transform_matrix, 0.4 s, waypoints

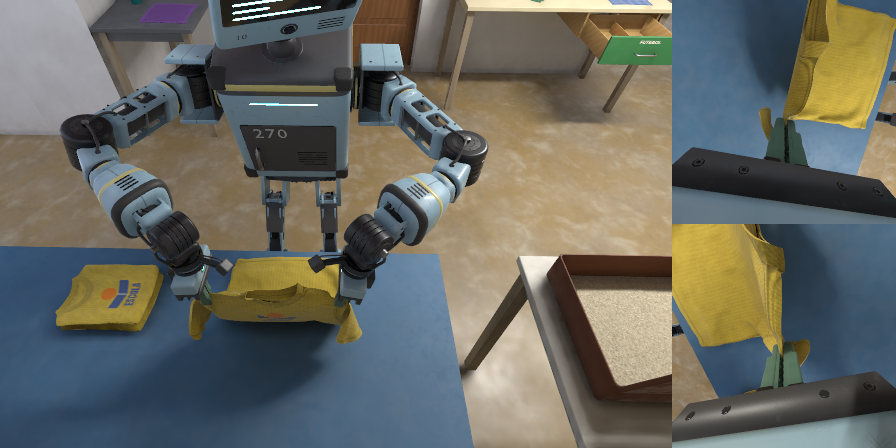R 564 -151 219, 7 7 -100, 100 0 7, 3. L 569 148 230, 6 -24 -97, -100 1 -7, 2. Base. Camera 1010 144 1000, -65 -1 -76, -2 100 0
right matrix: -0.003 0.998 0.066 0.564 0.997 -0.002 0.073 -0.151 0.073 0.066 -0.995 0.219; gripper: 0.003
left matrix: -0.030 -0.998 0.061 0.569 -0.970 0.014 -0.244 0.148 0.242 -0.067 -0.968 0.230; gripper: 0.002
base: 0.000 0.000 0.000

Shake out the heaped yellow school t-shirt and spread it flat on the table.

right matrix: -0.005 0.998 0.068 0.565 0.997 0.000 0.073 -0.150 0.073 0.068 -0.995 0.222; gripper: 0.000
left matrix: -0.029 -0.998 0.064 0.570 -0.970 0.013 -0.244 0.148 0.243 -0.069 -0.968 0.233; gripper: 0.000
